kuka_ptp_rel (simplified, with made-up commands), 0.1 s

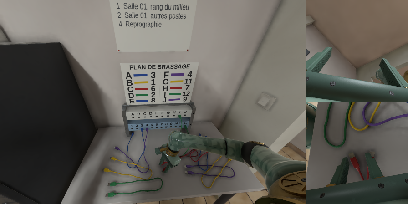R joints 31 52 -55 106 90 -82 -30, 368 -219 850, -2 32 -95, 100 9 1, 38. L joints -20 14 24 133 -143 -80 -82, 219 349 1301, 0 -14 99, -90 -44 -6, 110. Torso joints 408. Base. Head -25 32. Camera 125 -38 1467, 77 -36 -53, -42 -91 0

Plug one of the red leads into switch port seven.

R: PTP_REL {A1 0.49, A2 0.61, A3 0.47, A4 -0.87, A5 1.39, A6 -0.21, A7 -1.37}
R: GRIP(54.0)
